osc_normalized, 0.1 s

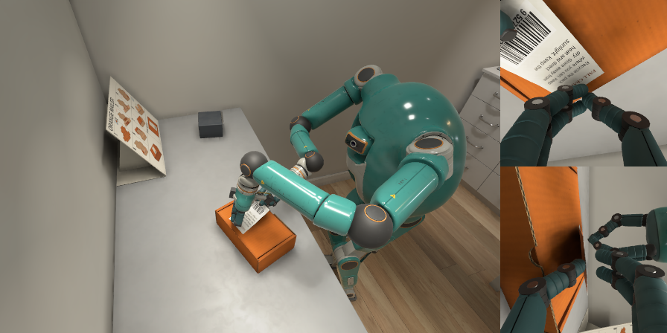R 492 199 108, 78 57 -26, 23 13 96, 11, tips 0 -6 145, 12 22 147, -12 23 146. L 576 265 111, 20 -1 -98, 8 100 1, 0, tips 0 7 145, 12 -3 146, -12 -3 146. Base. Camera 564 807 831, -3 -74 -68, -100 3 2

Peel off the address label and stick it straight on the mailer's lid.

[0.000, 0.000, 0.000, 0.000, 0.000, 0.000, 0.83, 0.000, 0.000, 0.000, 0.000, 0.000, 0.000, 0.000, 0.000, 0.000, -0.001, 0.000, -0.034, 0.000, 0.000, 0.000, 1.00, 0.000, 0.000, 0.000, 0.000, 0.000, 0.000, 0.000, 0.000, 0.000, 0.000, 0.000, 0.000]
